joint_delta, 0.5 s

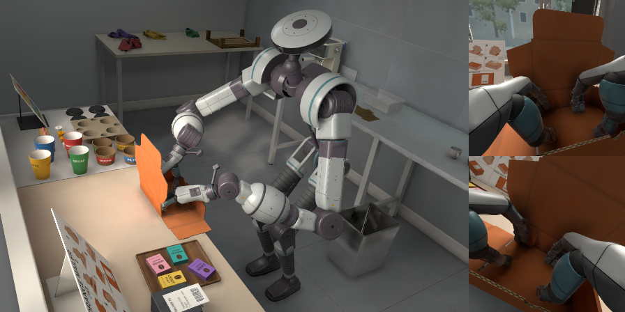R joints 72 36 -59 118 22 -83 66, 681 -39 774, 3 11 -99, 100 0 3, 55, tips 22 21 153, 29 97 155, 6 97 154. L joints 38 24 -19 119 26 -53 41, 697 67 781, 25 -57 -79, -96 -4 -27, 45, tips 22 -26 153, 30 -92 154, 6 -90 154. Torso joints 387. Base. Camera 1297 1310 1784, -50 -72 -48, -85 52 11

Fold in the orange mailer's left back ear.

R484503492494475524507512t503490501m500503501 L532576535495638384520509t498503501i500500500m501492501 B500500500
